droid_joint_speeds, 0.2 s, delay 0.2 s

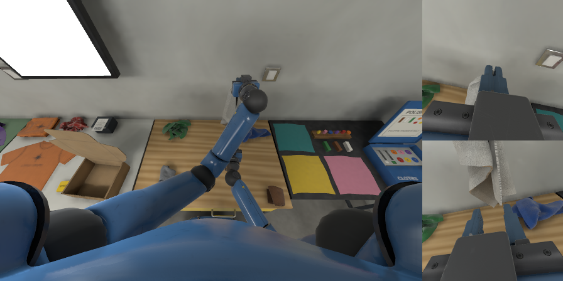R joints -25 -14 106 -75 -30 76, 542 -115 1002, 99 -6 -10, -6 -100 1, 37. L joints -44 41 95 -46 -77 32, 663 -124 1294, 95 6 -31, 7 -100 0, 4. Torso joints 748. Base. Head 0 56. Camera 101 0 1662, 56 0 -83, 0 -100 0

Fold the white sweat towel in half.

[0.31, 0.15, -0.21, -0.03, 0.47, 0.01, 0.61, 0.00, 0.00, 0.01, 0.00, 0.00, 0.00, 1.00, 0.000, 0.000, 0.000, 0.00, 0.00, 0.00]
